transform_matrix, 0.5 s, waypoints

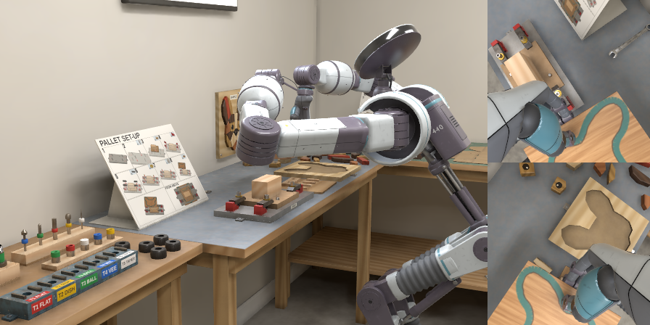R 563 -122 186, 0 77 -64, -1 -64 -77, 0, tips 22 49 151, 34 70 154, 10 70 154. L 545 107 187, 0 -77 -63, -1 -63 77, 0, tips 21 -52 152, 34 -74 154, 10 -73 155. Base. Camera -401 2283 555, 43 -88 -18, -90 -44 -1
right matrix: 1.000 -0.010 0.000 0.563 -0.006 -0.638 0.770 -0.122 -0.007 -0.770 -0.638 0.186; gripper: 0.000; thumb: 0.022 0.049 0.151; index: 0.034 0.070 0.154; middle: 0.010 0.070 0.154
left matrix: 1.000 -0.006 -0.001 0.545 -0.004 -0.633 -0.774 0.107 0.004 0.774 -0.633 0.187; gripper: 0.000; thumb: 0.021 -0.052 0.152; index: 0.034 -0.074 0.154; middle: 0.010 -0.073 0.155
base: 0.000 0.000 0.000

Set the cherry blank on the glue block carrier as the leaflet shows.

right matrix: 1.000 -0.007 0.002 0.562 -0.006 -0.649 0.761 -0.121 -0.004 -0.761 -0.649 0.188; thumb: 0.025 0.072 0.142; index: 0.031 0.057 0.149; middle: 0.008 0.056 0.146
left matrix: 1.000 -0.007 0.000 0.544 -0.004 -0.641 -0.767 0.109 0.006 0.767 -0.641 0.189; thumb: 0.024 -0.076 0.141; index: 0.031 -0.061 0.150; middle: 0.008 -0.058 0.147
base: -0.009 0.041 0.000
